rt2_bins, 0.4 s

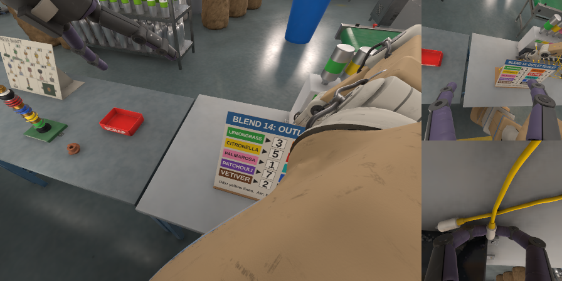R 166 -664 -1, 17 -30 -94, 87 49 0, 10, tips 0 -15 129, 0 12 130. L 365 -166 501, 11 -57 -82, -83 -51 25, 126, tips 0 75 146, 0 -74 147. Base. Head -45 52. Camera 68 -57 648, 43 -43 -79, -71 -71 0

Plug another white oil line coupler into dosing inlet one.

0 114 136 151 114 156 127 255 128 129 128 128 127 127 128 128 128 128 128 128 0 128 128 128 128 128 128 128 128 128 128 128
